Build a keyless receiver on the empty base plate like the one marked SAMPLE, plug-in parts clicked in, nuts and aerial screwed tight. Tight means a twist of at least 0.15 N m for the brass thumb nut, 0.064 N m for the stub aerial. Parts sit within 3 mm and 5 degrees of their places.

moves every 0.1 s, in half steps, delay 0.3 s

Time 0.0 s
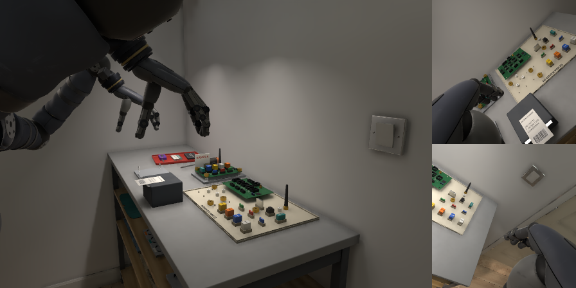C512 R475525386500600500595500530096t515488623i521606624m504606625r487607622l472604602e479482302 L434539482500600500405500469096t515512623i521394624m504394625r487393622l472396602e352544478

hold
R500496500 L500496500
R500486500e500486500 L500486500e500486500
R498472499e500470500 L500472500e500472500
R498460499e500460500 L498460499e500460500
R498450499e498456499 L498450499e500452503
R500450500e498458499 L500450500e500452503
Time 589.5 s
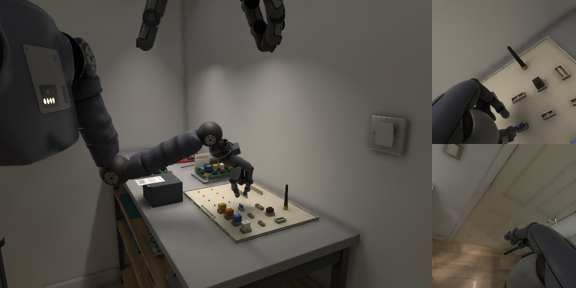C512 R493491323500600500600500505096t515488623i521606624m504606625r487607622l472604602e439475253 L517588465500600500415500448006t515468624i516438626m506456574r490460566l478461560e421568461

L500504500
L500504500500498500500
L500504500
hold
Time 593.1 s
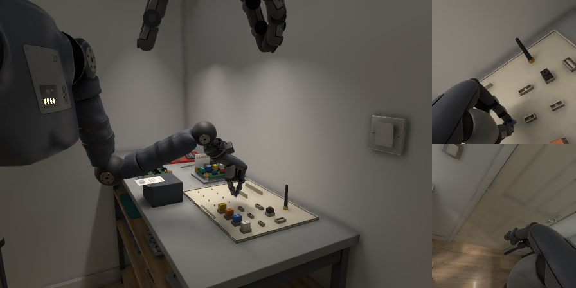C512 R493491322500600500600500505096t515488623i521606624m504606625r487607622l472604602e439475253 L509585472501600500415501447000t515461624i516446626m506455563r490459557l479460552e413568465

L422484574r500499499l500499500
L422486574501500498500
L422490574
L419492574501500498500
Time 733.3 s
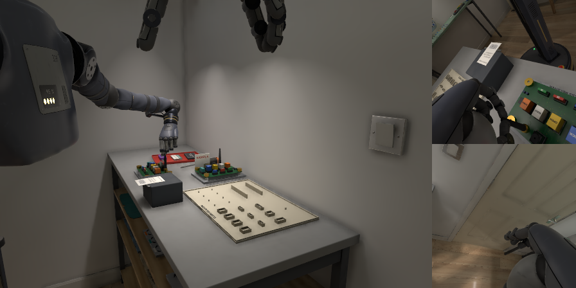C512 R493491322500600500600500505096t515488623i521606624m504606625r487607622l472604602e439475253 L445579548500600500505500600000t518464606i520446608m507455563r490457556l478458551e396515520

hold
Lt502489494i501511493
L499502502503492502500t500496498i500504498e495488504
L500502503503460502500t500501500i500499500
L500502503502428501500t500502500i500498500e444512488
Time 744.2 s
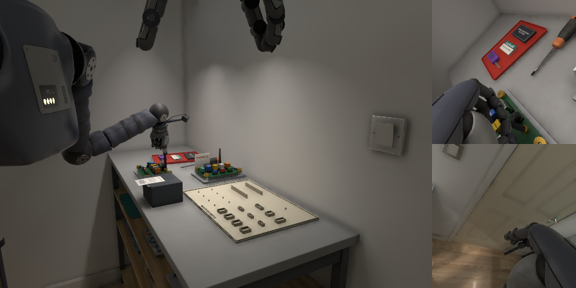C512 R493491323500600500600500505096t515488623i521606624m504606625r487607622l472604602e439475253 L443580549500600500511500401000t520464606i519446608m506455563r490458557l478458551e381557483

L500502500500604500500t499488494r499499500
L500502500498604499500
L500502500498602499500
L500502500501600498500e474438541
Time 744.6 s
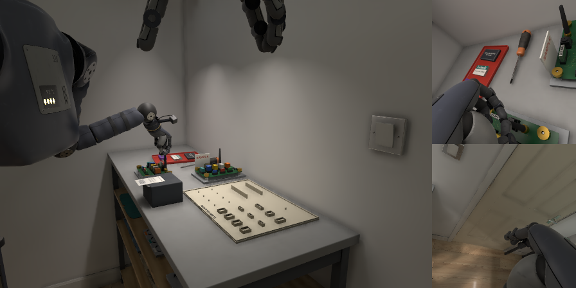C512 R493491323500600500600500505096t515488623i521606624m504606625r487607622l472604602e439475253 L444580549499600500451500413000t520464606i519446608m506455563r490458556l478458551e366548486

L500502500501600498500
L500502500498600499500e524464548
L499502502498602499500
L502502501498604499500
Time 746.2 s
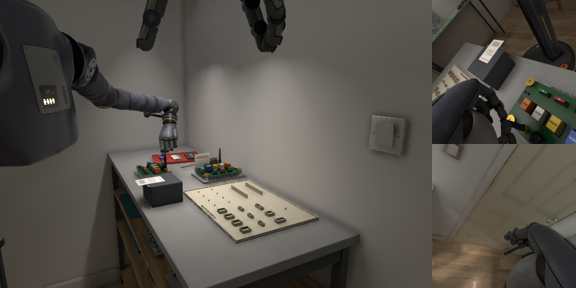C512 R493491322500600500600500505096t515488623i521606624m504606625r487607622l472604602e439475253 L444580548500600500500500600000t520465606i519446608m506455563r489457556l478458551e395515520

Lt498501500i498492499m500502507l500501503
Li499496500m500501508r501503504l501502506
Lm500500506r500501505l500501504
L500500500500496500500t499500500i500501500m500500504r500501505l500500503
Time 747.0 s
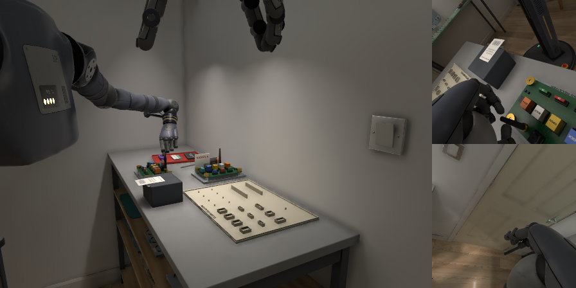C512 R493491323500600500600500505096t515488623i521606624m504606625r487607622l472604602e439475253 L445580549500600500487500599007t518469607i518436608m506457573r490460565l478460558e393516519

L498498503500396500500r500500501e415540450
L499500502500396500500
L499500502500396500500
L499500502500396500500
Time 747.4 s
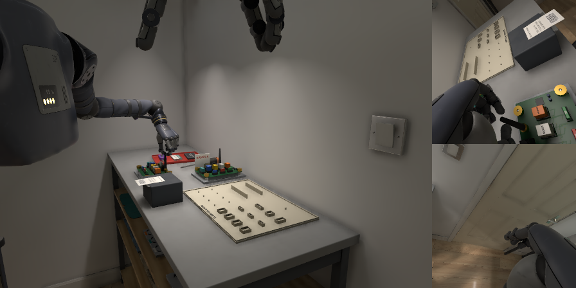C512 R493491323500600500600500505096t515488623i521606624m504606625r487607622l472604602e439475253 L444580549500600500428500569007t518469607i518437608m506457574r490460566l479461559e380524513

L498500499501398498500e448530443
L498500499501400498500e469546441
L500500500500402500500
L500500500500402500500e509554454
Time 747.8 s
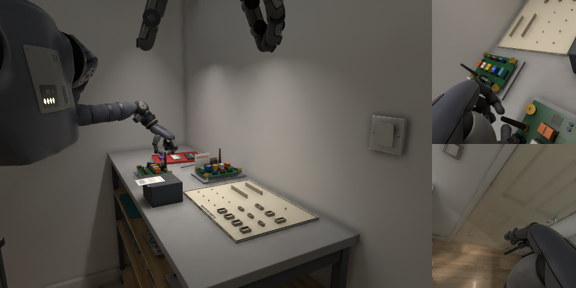C512 R493491323500600500600500505096t515488623i521606624m504606625r487607622l472604602e439475253 L444580550499600500401499488007t518469607i518437608m506457574r490460566l479461559e361533497

L500500500500400500500
L498502499500396500500
L498502499500394500500
L498502499499396502500
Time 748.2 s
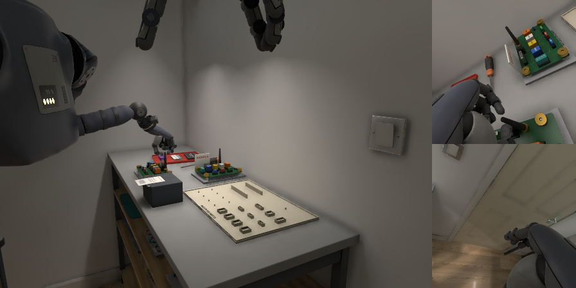C512 R493491323500600500600500505096t515488623i521606624m504606625r487607622l472604602e439475253 L444580550500600500436500423007t518469607i518437608m506457574r490460566l479461559e362545487

L500502500499396502500
L500502497500396503500
L501500496499426504500
L501500498498470503500
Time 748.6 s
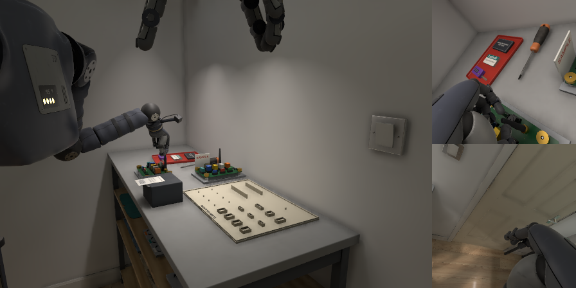C512 R493491323500600500600500505096t515488623i521606624m504606625r487607622l472604602e439475253 L443580549501600500499500400007t518469607i518437608m506457574r490460566l479461559e374554483

L497502500499494502500
Lt500499500i500502500
Lt500495500i501505500
Li501505500
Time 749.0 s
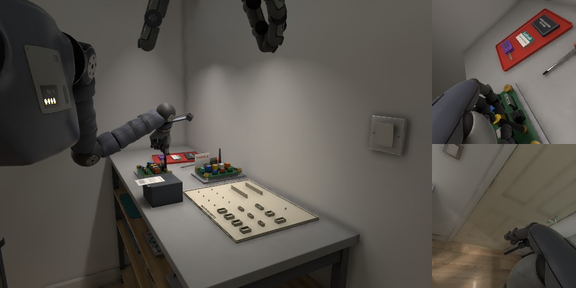C512 R493491323500600500600500505096t515488623i521606624m504606625r487607622l472604602e439475253 L443580549500600501541500409007t518469607i518437608m506457574r490460566l479461559e390559484

L503500500i501505500
Lt500503500i500505500
Li500505500
Li500505500
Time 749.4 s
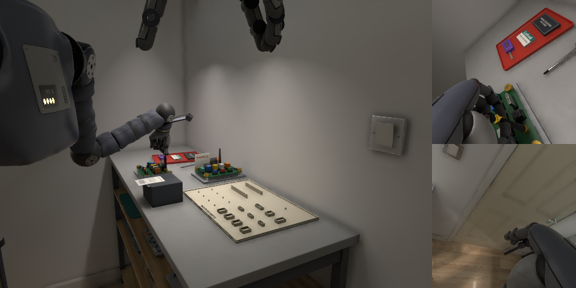C512 R493491323500600500600500505096t515488623i521606624m504606625r487607622l472604602e439475253 L443580549500600501541500409001t518465607i519442608m506457574r490460566l479461559e390559484

Lt500498499i500502499
Lt500492497i501505496m500500498r500500498l500500498
Lt501488494i502509493m500500497r500500497l500500497
Lm500500497l501500497
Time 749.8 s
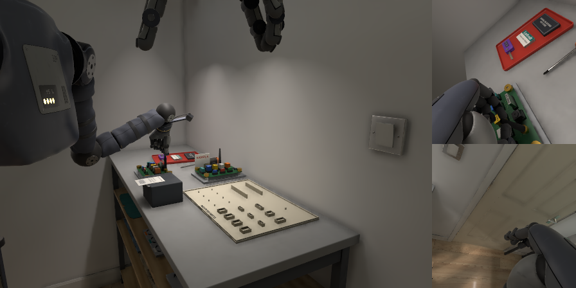C512 R493491323500600500600500505096t515488623i521606624m504606625r487607622l472604602e439475253 L443580549500600500541500409001t518468607i519446609m506457574r490460566l479461559e390559484

L500500500500532500500t501493496i501508495m500500497r500500497l501499497e463490502
L502500501500574500500t501492496i501509494m500500497r500500497
L500500503500598500500m500500497l500500498
L499500502500604500500t501490495i503510493m500500497r500500497l500500498e404454505
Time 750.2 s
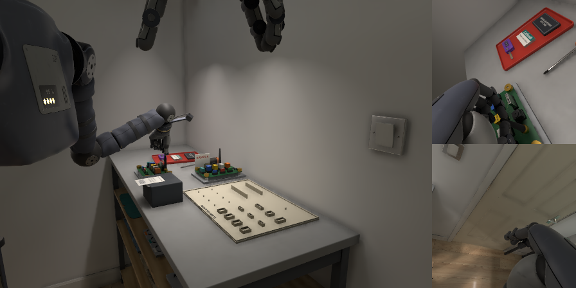C512 R493491323500600500600500505096t515488623i521606624m504606625r487607622l472604602e439475253 L443580549500600500533500405000t518465605i519446608m507457571r490460563l479461556e387559484

L502500501500604500500i502511493m500500497l500500498
L502500501500604500500t500487494i503513492m500500497r500499497l500499498
L500500500498604499500m500500497
L500500500498602499500r500499498l500499499
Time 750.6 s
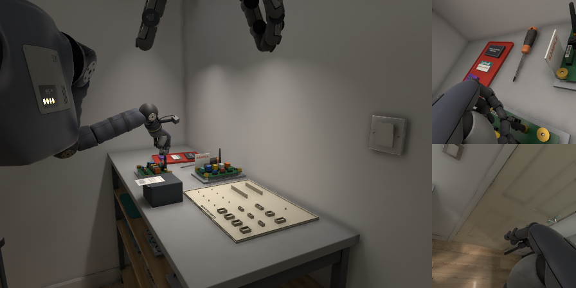C512 R493491323500600500600500505096t515488623i521606624m504606625r487607622l472604602e439475253 L444580550499600500458500409000t519465606i519446608m507457567r490460559l479460553e367549485

L502500501500600497500e492446544
L502500501501598498500i503514491m500499499r500499499l500499499
L500500500500600500500
L502500501500604500500
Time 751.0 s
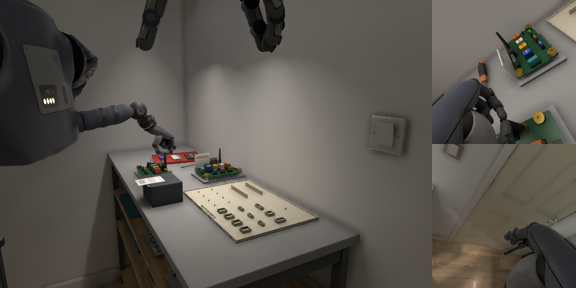C512 R493491323500600500600500505096t515488623i521606624m504606625r487607622l472604602e439475253 L444580549499600500407499464000t519464606i519446608m507457564r490459557l478459552e359535494

L502502501498604499500m500499499r499499499
L500502500498604499500
L500502500500606500500
L500502500499606502500
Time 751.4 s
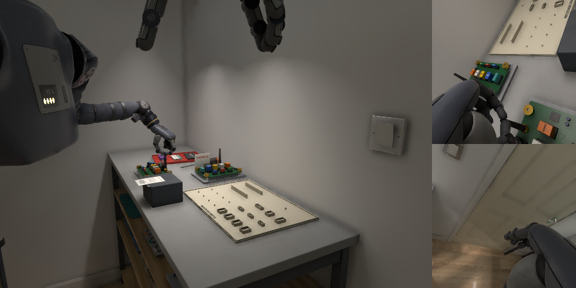C512 R493491322500600500600500505096t515488623i521606624m504606625r487607622l472604602e439475253 L445580549500600500408500539000t519464606i519446608m507455563r490458556l478458551e369528506

L501502498499606502500
L500502500502606501500
L499500502502580501500
L499500504499538502500
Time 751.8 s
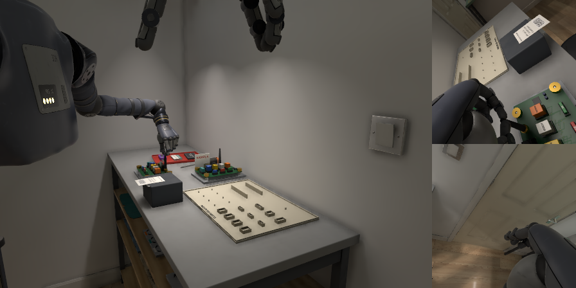C512 R493491323500600500600500505096t515488623i521606624m504606625r487607622l472604602e439475253 L445580548500600500455500589000t519464606i519446608m507455562r490458556l478458551e383522515

hold
hold
hold
L500500503502500501500t499494497i501507496
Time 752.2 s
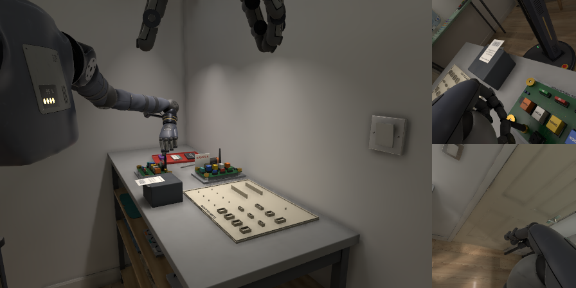C512 R493491322500600500600500505096t515488623i521606624m504606625r487607622l472604602e439475253 L444580548500600500500500600000t519464606i519446608m507455562r490458556l478458551e395516520

L499502504502494501500t501500500i500501500e496494502
L502502504502456501500t500502500i500499500
L502502504502416501500t500503500i500497500
L499502504500398500500t500504500i500496500
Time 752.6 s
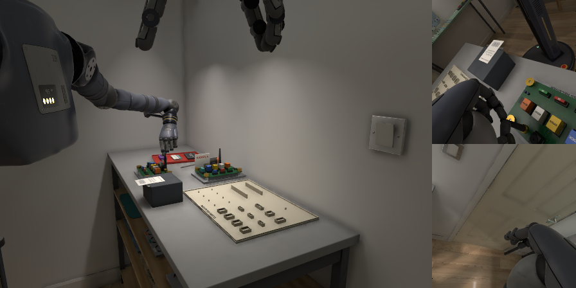C512 R493491322500600500600500505096t515488623i521606624m504606625r487607622l472604602e439475253 L444580548500600500498500600000t519464606i519446609m507455562r490458556l478458551e395515520

L496500505500396500500t499506501i499491500m500501503r500501502l500501501
L496498505500396500500t499503500i499494499m500501506r501503503l501503503e415540450
L499498502501396498500t498500500r500501506l500501504
L497500500501396498500m500500506r500501504l500501503
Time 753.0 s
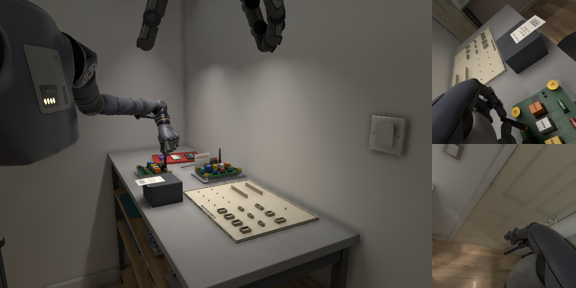C512 R493491323500600500600500505096t515488623i521606624m504606625r487607622l472604602e439475253 L445580549499600500441499581004t519468606i519442609m507455562r490458556l478458551e384521516

L497500500500396500500m500500506r500500503l500499504
L500500500500398500500r500500502l501501504e455544436
L500500500501398498500r500500502l501501504e486574426
L500500500501396498500m499500501r500500502e503576432
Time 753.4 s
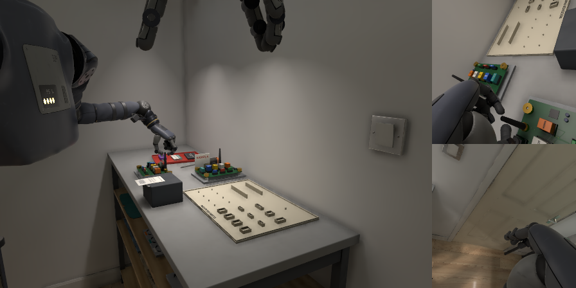C512 R493491323500600500600500505096t515488623i521606624m504606625r487607622l472604602e439475253 L444580550499600501401499515007t517469607i518437608m507456570r490460562l478460555e366529503

L500502497500396500500r500500502
L500502497500396500500m500500501r500500502
L500502500500394500500
L500502500499394502500
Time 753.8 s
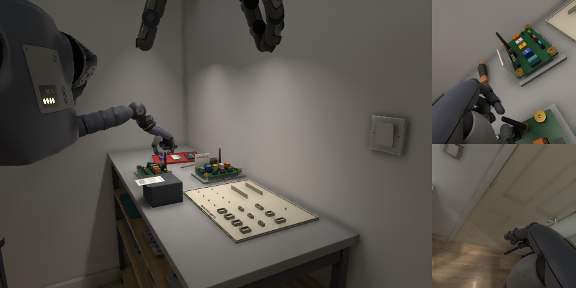C512 R493491323500600500600500505096t515488623i521606624m504606625r487607622l472604602e439475253 L443580550500600501426500433007t517469607i518437608m506456573r490460565l479461559e362545487

L500502497499396502500
L500502497499396502500
L500502497499402502500
L502500497499440502500
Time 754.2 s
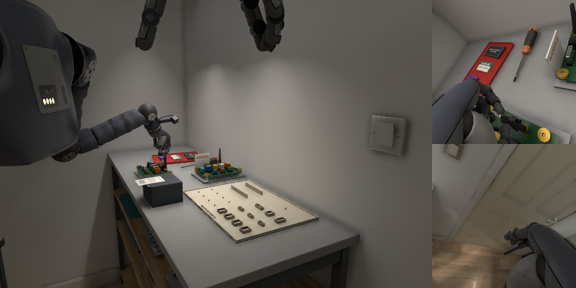C512 R493491323500600500600500505096t515488623i521606624m504606625r487607622l472604602e439475253 L443580550501600501486501401007t517469607i518437608m507456574r490460566l479461560e373555482

L502502497498480503500
L498502499498496503500
Lt500496500i500504500
L500500500t500495500i500505500
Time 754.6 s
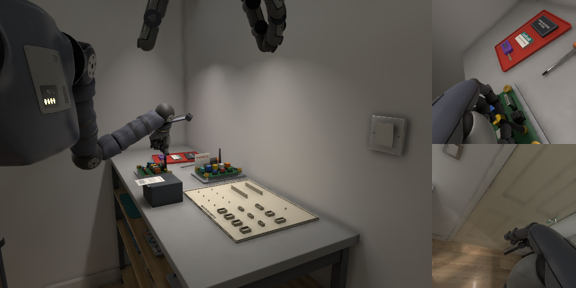C512 R493491323500600500600500505096t515488623i521606624m504606625r487607622l472604602e439475253 L443580549501600501541501409007t517469607i518437608m507456574r490460566l479461560e391561481

hold
Lt500502500i500505500
Li501505500
Li501505500
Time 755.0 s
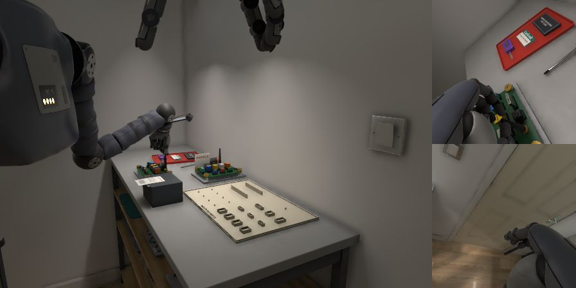C512 R493491323500600500600500505096t515488623i521606624m504606625r487607622l472604602e439475253 L443580549500600500542500409002t517465607i518441608m507456574r490460566l479461560e392561482

Li501505500
Lt501493497i501505497m500500499r500500499l500500499
Lt502483492i502513491m500500497r500500497l500500498
Lt503476486i504519484l501500497
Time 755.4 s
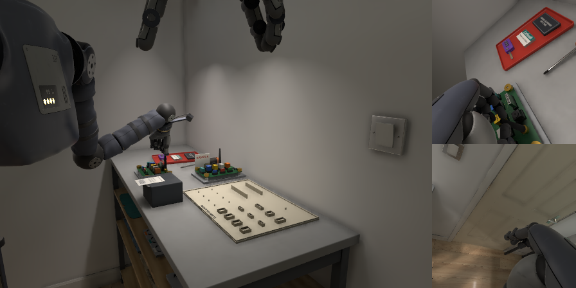C512 R493491323500600500600500505096t515488623i521606624m504606625r487607622l472604602e439475253 L443580549500600500542500409002t517468607i519446608m507456574r490460566l479461560e392561482

L500500500500508500500t503478486i504519484m500500497r500500497
L502500501500544500500t503477485i504522482m500500497r500500497l501499497
L500500503500582500500t503476484i505522481m500500497e413478499
L500500503500600500500t504474482i506524479m500500497r500500497l500500498
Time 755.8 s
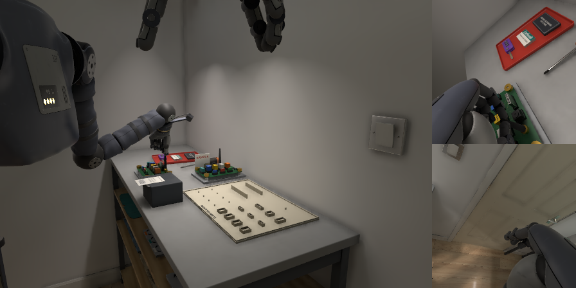C512 R493491323500600500600500505096t515488623i521606624m504606625r487607622l472604602e439475253 L443580549500600500539500408000t517465606i519447608m507456571r490460563l479461557e392561482

L500502503500604500500m500500497r500499497l500500498
L500502503498606499500i506524478m500500497l500500498
L500502503498604499500m500500497r500499498l500499498
L502502501500604500500
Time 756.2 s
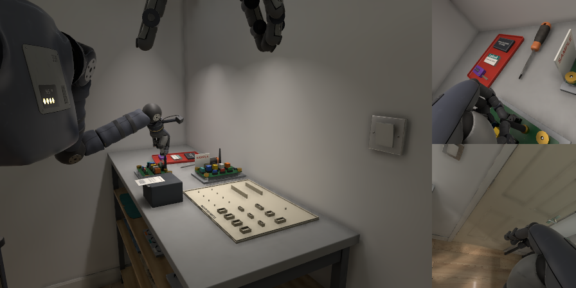C512 R493491323500600500600500505096t515488623i521606624m504606625r487607622l472604602e439475253 L443580549499600500481500402000t518464607i519447609m507456568r490460560l479461554e377557482

L502502501500604500500m500499498r500499498l500499499
L500502503498604499500e496446552
L499502502498604499500
L500502500500604500500m500500499r499498499l500499499
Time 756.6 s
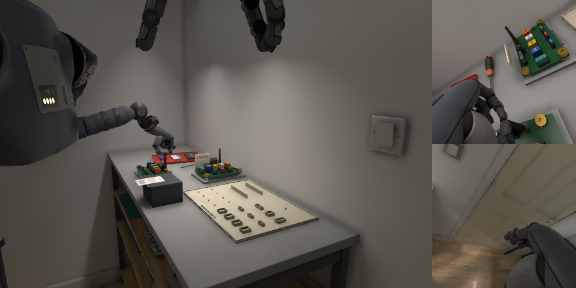C512 R493491323500600500600500505096t515488623i521606624m504606625r487607622l472604602e439475253 L444580550499600501416500445000t519464607i519446609m507456564r490459557l479460552e362544488

L502502501500606500500
L500502500499606502500
L500502500499604502500
L500502500499604502500
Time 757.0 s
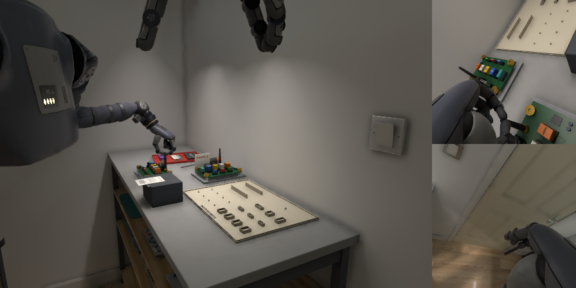C512 R493491322500600500600500505096t515488623i521606624m504606625r487607622l472604602e439475253 L445580549500600501405500530000t519464607i519446609m507455563r490457556l478458551e368532503

L500502500499606502500
L499502502499606502500
L499500502499598502500t501480487i505520484
L498500503499560502500t500493496i501508495e546464519
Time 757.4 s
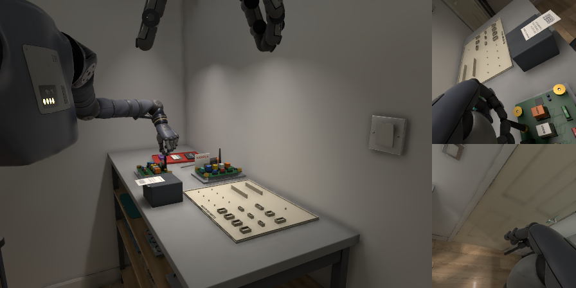C512 R493491322500600500600500505096t515488623i521606624m504606625r487607622l472604602e439475253 L445580549500600501446499584000t519464607i519446609m507455563r490457556l478458551e380525513

L499502504t500501500i500499500
L499502504502504501500t500502500i500498500
Lt500504500i500497500
Lt500505501i500496500
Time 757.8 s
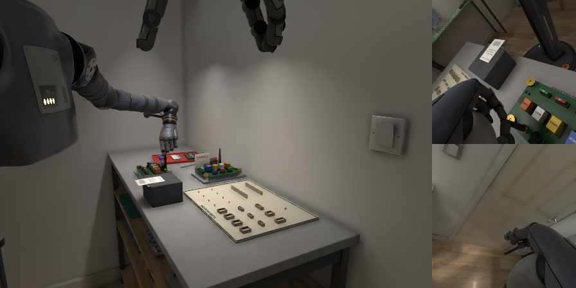C512 R493491322500600500600500505096t515488623i521606624m504606625r487607622l472604602e439475253 L444580548500600500499500600000t519464606i519446609m507455563r490457556l478458551e395516520

Lt500505500i499491499m500501505r500502504l501502504
Lt499502500i499492499m500501506r500501504l500501503
Li499496499m500500506r500502507l501502506
Li500501500m500500506r500501504l500500503
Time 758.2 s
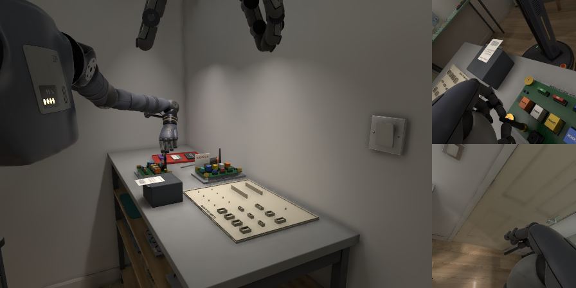C512 R493491323500600500600500505096t515488623i521606624m504606625r487607622l472604602e439475253 L444580549500600500500500600006t519469607i518440609m507456564r490457556l478459552e395515520

L500500500500494500500m500500505r500500503l500500503
L502500501500462500500i500501500m499500504r500500502l500500502e474502495
L502500501500428500500r500501503
L499500502500408500500m500500501
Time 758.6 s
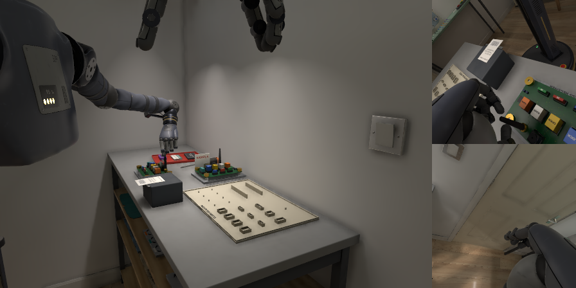C512 R493491323500600500600500505096t515488623i521606624m504606625r487607622l472604602e439475253 L444580549500600501498499600008t518470607i518437608m507456572r490459563l478460557e395516520

L496500502501400498500l501500501
L496498502501396498500
L498498503500396500500
L499500502500396500500
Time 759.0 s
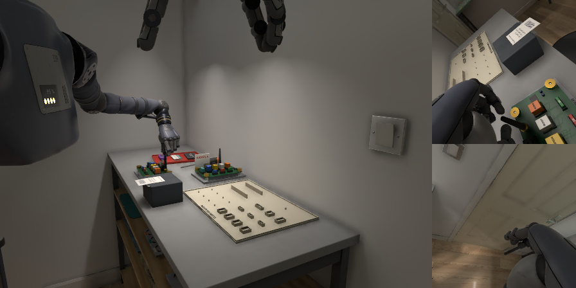C512 R493491323500600500600500505096t515488623i521606624m504606625r487607622l472604602e439475253 L445580549499600500438499579008t518469607i518437608m506456574r490460566l478460559e381522514

L499500502500396500500
L498500499501398498500e446536439
L498500499501400498500e473560432
L500500500501402498500e494564438
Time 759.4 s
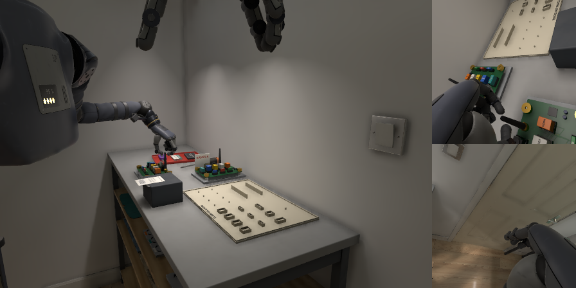C512 R493491323500600500600500505096t515488623i521606624m504606625r487607622l472604602e439475253 L444580550499600500402499521008t518469607i518437608m507456574r490460566l479460559e368529505

L500500500500402500500
L501502498500400500500
L498502499500396500500
L498502499500396500500
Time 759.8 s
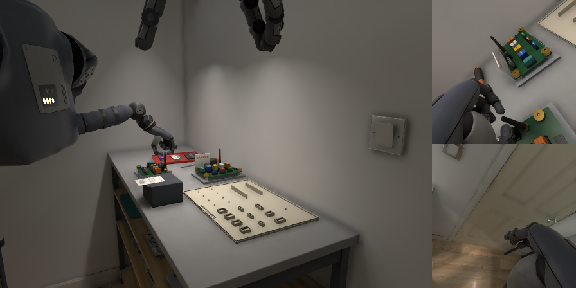C512 R493491323500600500600500505096t515488623i521606624m504606625r487607622l472604602e439475253 L443580550500600501415500448008t518469607i518437608m507456574r490460566l479460559e360540491

L498502499499396502500
L500502497499396502500
L501502498499396502500
L501502498499418502500
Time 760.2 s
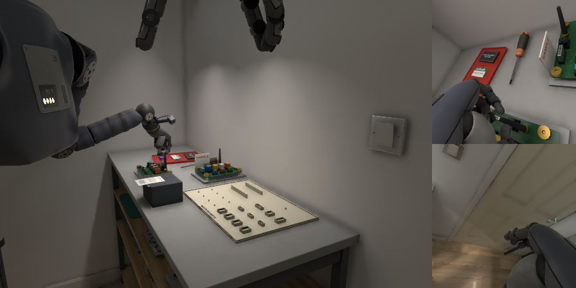C512 R493491323500600500600500505096t515488623i521606624m504606625r487607622l472604602e439475253 L443580550501600500486501401008t518469607i518437608m507456574r490460566l479460559e374555482

L501502498499460504500
L500502497
L498500499499500502500
Lt500495500i501505500
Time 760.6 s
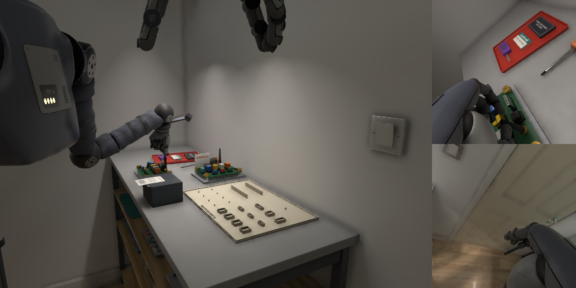C512 R493491323500600500600500505096t515488623i521606624m504606625r487607622l472604602e439475253 L443580549501600501541501409008t518469607i518437608m507456574r490460566l479460559e390560482

hold
Li501505500
L500500500t500503500i500505500
Li500505500
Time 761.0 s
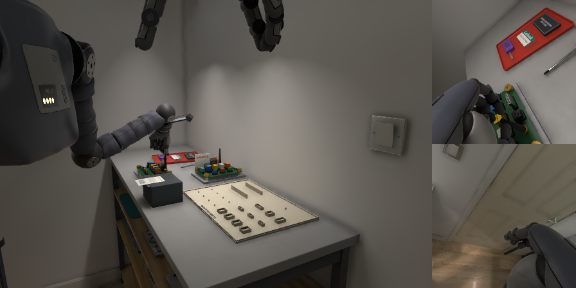C512 R493491323500600500600500505096t515488623i521606624m504606625r487607622l472604602e439475253 L443580549500600501542501409003t518466607i518440608m507456574r490460566l479460559e391560482

Li500505500
Lt500500499i500501499
Lt501492496i502506496m500500499r500499499l500500499
Lt502483491i503513490m500500497r500500497l500500498
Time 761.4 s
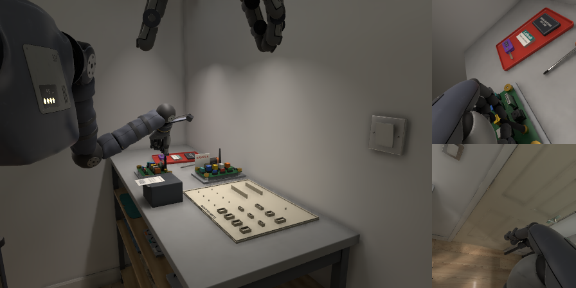C512 R493491323500600500600500505096t515488623i521606624m504606625r487607622l472604602e439475253 L443580549500600501542501409003t517469607i519446608m507456574r490460566l479460559e391560482

Lt503476486i504520484r500500497l500500497
Lt503476484i504522482m500500497r500500497
Lt503475483i505523481m500500497r500500497l501499498
Li506524480m500500497r500500497l501499498
